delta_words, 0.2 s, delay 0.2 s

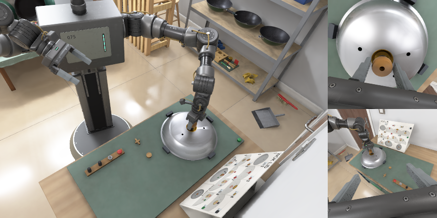R -245 583 638, 82 56 -14, -14 -4 -99, 110. L 249 947 691, 0 100 0, 63 0 78, 53. Base. Camera 1904, 8 77 63, 99 -10 0

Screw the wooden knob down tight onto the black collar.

R right 0 L left 1 tipaway 0 close 20 B500500500
